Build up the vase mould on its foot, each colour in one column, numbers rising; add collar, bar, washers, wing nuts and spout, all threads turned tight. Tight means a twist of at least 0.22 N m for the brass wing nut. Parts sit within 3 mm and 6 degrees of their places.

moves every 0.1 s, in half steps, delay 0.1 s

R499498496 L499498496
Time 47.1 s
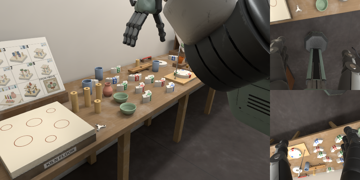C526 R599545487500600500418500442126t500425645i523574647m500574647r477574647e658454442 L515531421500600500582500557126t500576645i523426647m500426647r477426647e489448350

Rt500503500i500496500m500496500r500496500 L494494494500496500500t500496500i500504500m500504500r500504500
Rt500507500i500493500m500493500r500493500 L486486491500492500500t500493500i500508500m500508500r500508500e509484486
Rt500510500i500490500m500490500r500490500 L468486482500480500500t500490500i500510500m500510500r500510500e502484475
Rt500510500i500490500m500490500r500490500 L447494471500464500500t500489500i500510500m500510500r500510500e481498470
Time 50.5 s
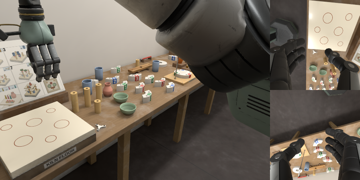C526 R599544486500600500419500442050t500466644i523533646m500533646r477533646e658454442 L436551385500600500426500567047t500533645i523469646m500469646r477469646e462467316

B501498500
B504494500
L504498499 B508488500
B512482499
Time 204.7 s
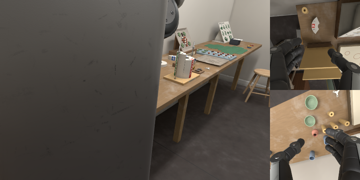C526 R482544477500600500416500446050t500465644i523533646m500533646r477533646e540454430 L305551389500600500578500563061t500540645i523461647m500461647r477461647e341465324

hold
hold
hold
hold
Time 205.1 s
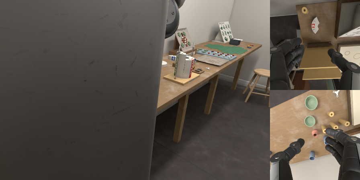C526 R483544477500600500416500446050t500465644i523533646m500533646r477533646e539454430 L305550389500600500578500563061t500540645i523461647m500461647r477461647e341465324

hold
L501498498
L501502498
L500528500
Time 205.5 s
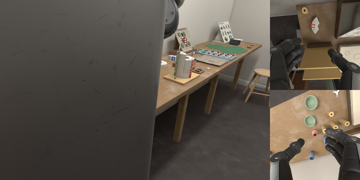C526 R482544477500600500416500446050t500465644i523533646m500533646r477533646e539454430 L305551389500600500578500563061t500540645i523461647m500461647r477461647e341465324

L497560501e480540510
L495588502e471560511
L492600504e468572512
L493606502e473572516
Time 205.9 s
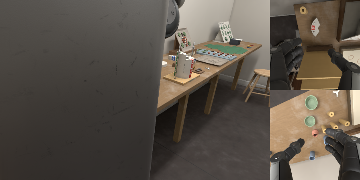C526 R483544477500600500416500446050t500465644i523533646m500533646r477533646e539454430 L304565390500600500578500563061t500540645i523461647m500461647r477461647e337473325

L496608501e478574515
L497604501e480578514
L497604501e485578518
L495602502e492574523
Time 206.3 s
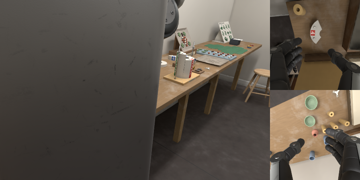C526 R483544477500600500416500446050t500465644i523533646m500533646r477533646e539454430 L302589391500600500578500563061t500540645i523461647m500461647r477461647e332489328

L495596502e496568522
L497572501e500552519
L500544500
L501520498
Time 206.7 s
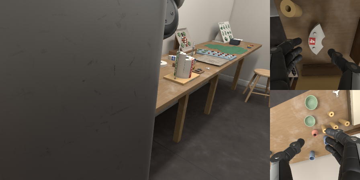C526 R482544477500600500416500446050t500465644i523533646m500533646r477533646e539454429 L301607392500600500577500563061t500540645i523461647m500461647r477461647e330503331

hold
hold
hold
L501512498
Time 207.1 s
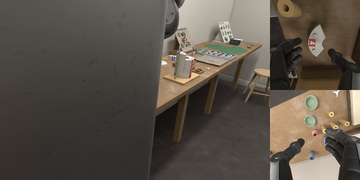C526 R483544477500600500416500446050t500465644i523533646m500533646r477533646e539454429 L301610392500600500577500563061t500540645i523461647m500461647r477461647e330505332

L501530498
L499550496
L499560496
L501554496
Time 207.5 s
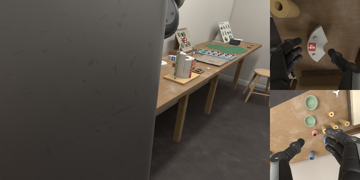C526 R483544477500600500416500446050t500465644i523533646m500533646r477533646e539454429 L301618392500600500578500563061t500540645i523461647m500461647r477461647e331508333

L503534499
L503514499
L503502497
hold
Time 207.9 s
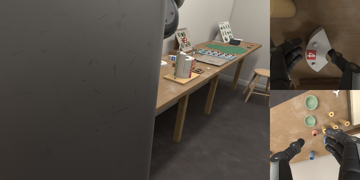C526 R483544477500600500416500446050t500465644i523533646m500533646r477533646e539454429 L301625392500600500577500563061t500540645i523461647m500461647r477461647e331513335

Lt500498500i500502500m500502500r500502500
Lt500495500i500505500m500505500r500505500
Lt500491500i500509500m500509500r500509500
Lt500489500i500511500m500511500r500511500
Lt500488500i500512500m500512500r500512500
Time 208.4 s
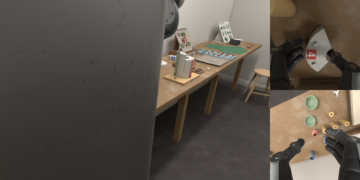C526 R483544477500600500416500446050t500465644i523533646m500533646r477533646e539454429 L301625392500600500577500563056t500538645i523464647m500464647r477464647e331513335

Lt500496500i500502500m500502500r500502500
L501498498t500486496i500508498m500507498r500508498
Lt500475491i500512496m500513496r500512496
Lt500470487i500516495m500518495r500516495
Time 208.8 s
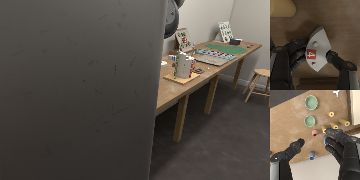C526 R483544477500600500416500446050t500465644i523533646m500533646r477533646e539454429 L301625392500600500577500563038t500528645i523474647m500473647r477474647e331513335

Lt500474489i500513496m500518495r500512496
Lt500475490i500514496m500520494r500513496
Lt500477491m500519495r500513497
Lt500478492i500513497r500512497
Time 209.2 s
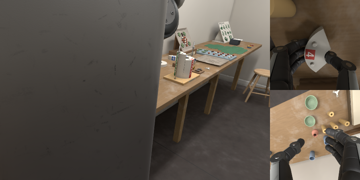C526 R483544477500600500416500446050t500465644i523533646m500533646r477533646e539454429 L301625392500600500577500563034t500524643i523476646m500473646r477477646e331513335

L503494499t500479492i500512497m500518495
L501482498t500479493m500517496r500511497
L501462498t500480493i500511497m500516496r500510497
L503432499
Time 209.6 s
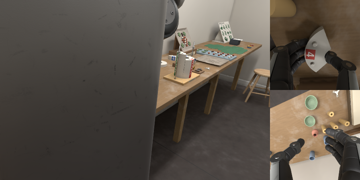C526 R482545477500600500416500446050t500465644i523533646m500533646r477533646e539454429 L301623392500600500577500563034t500525644i523477646m500473647r477477646e331513335

L503404499t500481493i500510497r500509497
L502390501500498500500t500482494m500515496
L504390499r500509498
L511392500498496499500i500509497
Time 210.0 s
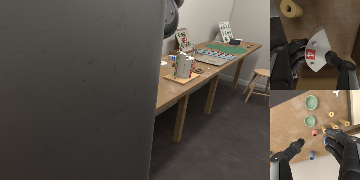C526 R482544477500600500416500446050t500465644i523533646m500533646r477533646e539454429 L301605392500600500577500564034t500525644i523477646m500473647r477477646e330502330

L520392503498494499500r500508498
L532396505498492499500
L544400507500490500500t500483495m500514496e512444496
L559408508500484500500e516440497
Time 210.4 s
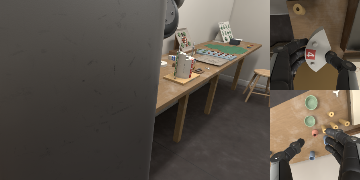C526 R482544477500600500416500446050t500465644i523533646m500533646r477533646e539454429 L304585392500600500575500566034t500525644i523477646m500473647r477477646e331491326

L571418508498480499500e520440503
L583430512498478499500e521446505
L588444514500476500500e524448510
L598454515500474500500e523456512
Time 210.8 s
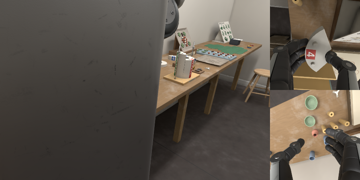C526 R483544477500600500416500446050t500465644i523533646m500533646r477533646e539454430 L320565395500600499565501576034t500526644i523477646m500474647r477477646e334478324

L603464515498474499500e526458517
L602474512499472497500t500483495i500508498e522470522
L605478516501472498500e525470526
L607480514500472500500r500507498e530468530
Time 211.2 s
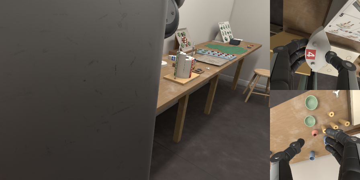C526 R483544477500600500416500446050t500465644i523533646m500533646r477533646e539454430 L341557398500600499548501588034t500526644i523477646m500474647r477477646e339469327

L605478514500472500500t500484495e528476535
L605478514499470497500m500513496e523486538
L603480515499472497500i500507498e531478538
L605480516501472498500e541470540
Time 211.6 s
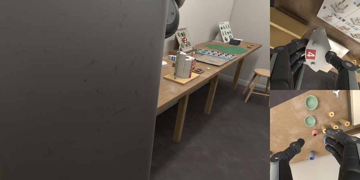C526 R483544477500600500416500446050t500465644i523533646m500533646r477533646e539454430 L365553401500600498528502596035t500526644i523477646m500474647r477477646e345463333

L603480515501472498500e539478541
L604480513501472498500e535488544
L605480514501470498500e538492549
L605482514499470497500e542494551
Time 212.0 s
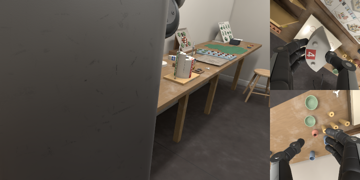C526 R483545477500600500416500446050t500465644i523533646m500533646r477533646e539454430 L388549405501600498507502600034t500526644i523477646m500474647r477477646e354458342

L602484512499472497500
L604486513501472498500
L605490514501472498500
L604502513501472498500
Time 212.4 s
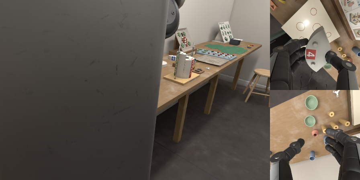C526 R483545477500600499416500446050t500465644i523533646m500533646r477533646e539454430 L408546408502600498488503599034t500526644i523477646m500474647r477477646e363457353

L592512511501474498500
L564522505500482500500
L531524502500490500500
L510514497
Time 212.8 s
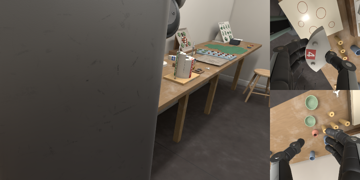C526 R483545477500600500416500446050t500465644i523533646m500533646r477533646e539454430 L430548412503600498468503595034t500526644i523477646m500474647r477477646e374460364

L499504496501500498500
hold
hold
hold
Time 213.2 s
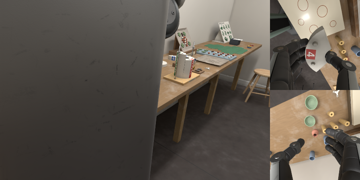C526 R483545477500600500416500446050t500465644i523533646m500533646r477533646e539454430 L431551412504600498466503594034t500526644i523477646m500474647r477477646e374461365

hold
B500499500
B500497501
B499494502
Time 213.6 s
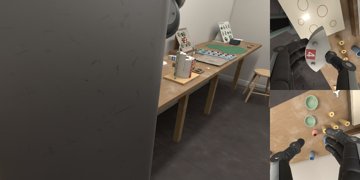C526 R483545477500600500416500446050t500465644i523533646m500533646r477533646e539454430 L432551412504600498466503594034t500526644i523477646m500474647r477477646e374461365

B499490502
B499486503
B499483504
B498480505
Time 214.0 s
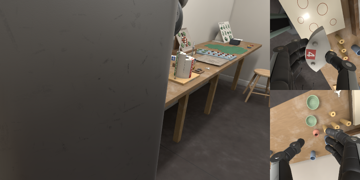C526 R485544479500600500416500445050t500465644i523533646m500533646r477533646e542454432 L434551413504600498466503594034t500526644i523477646m500474647r477477646e377461367

B498478506
B498475506
B498471507
B498468508
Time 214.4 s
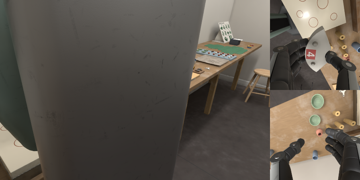C526 R491545484500600500417500444050t500465644i523533646m500533646r477533646e549454438 L441551417504600498464503593034t500526644i523477646m500474647r477477646e385461370

B497465509
B497462509
B497460510
B497456511
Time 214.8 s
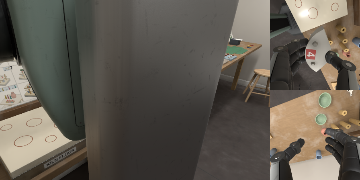C526 R501545492500600499419500442050t500465644i523533646m500533646r477533646e559454447 L452551424504600498462503592034t500526644i523477646m500474647r477477646e397461375

B497454511
B497452511
B496449512
B496447514
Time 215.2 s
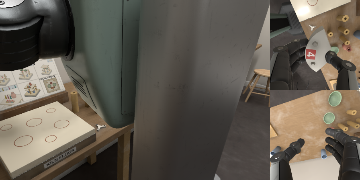C526 R512545502500600500421500439050t500465644i523533646m500533646r477533646e573454460 L466551433504600498459503591034t500526644i523477646m500474647r477477646e413461382

B496445514
B496443514
B496440514
B496440515
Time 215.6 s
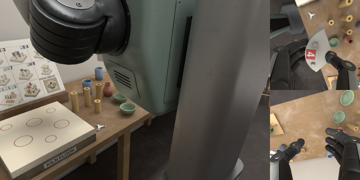C526 R526544515500600500424500436050t500465644i523533646m500533646r477533646e588454476 L483551444504600498455503589034t500526644i523477646m500474647r477477646e432461391

B496439515
B495438515
B495436516
B496435517
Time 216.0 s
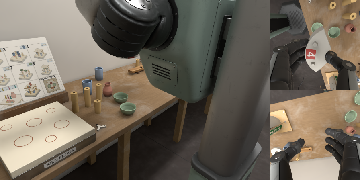C526 R541545531500600499427500432050t500465644i523533646m500533646r477533646e604454494 L501551458504600499451503587034t500526644i523477646m500474647r477477646e452461402

B496434516
B495431516
B495433516
B496432517
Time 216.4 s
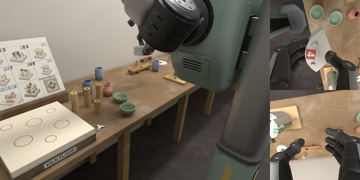C526 R556545548500600500430500428050t500465644i523533646m500533646r477533646e621454515 L520551473504600499446503584034t500526644i523477646m500474647r477477646e474461416

B496431517
B495431517
B495433517
B495433517
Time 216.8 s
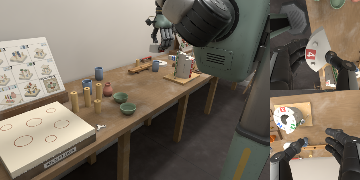C526 R570545567500600500434500425050t500465644i523533646m500533646r477533646e637454537 L538551491504600499442503582034t500526644i523477646m500474647r477477646e495461430

B495433517
B496434516
B496434516
B496434516
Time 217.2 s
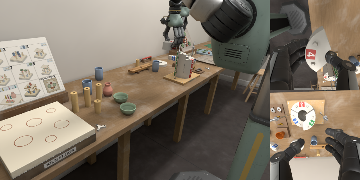C526 R584545586500600500438500422050t500465644i523533646m500533646r477533646e652454560 L556551508504600499438503578034t500526644i523477646m500474647r477477646e516461446

B495436516
B495437515
B496438515
B496441515
